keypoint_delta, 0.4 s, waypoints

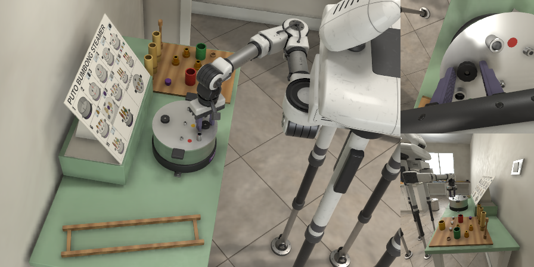R 84 1336 1136, 0 100 0, -86 0 -51, 41. Base. Camera 1481, 4 77 63, 100 -5 0

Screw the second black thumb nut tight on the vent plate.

R500500500451500489547500510 B500500500
